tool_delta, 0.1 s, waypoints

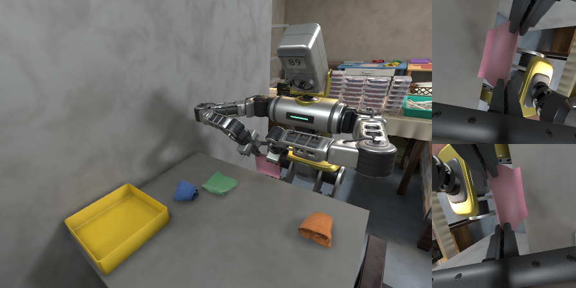R 152 505 857, 49 81 32, -52 57 -64, 3. L 229 505 797, 20 81 56, 51 -57 65, 3. Base. Camera 637, -4 45 89, 100 8 0

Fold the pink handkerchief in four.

R500497501500500500499 L500502500500500500501 B500500500
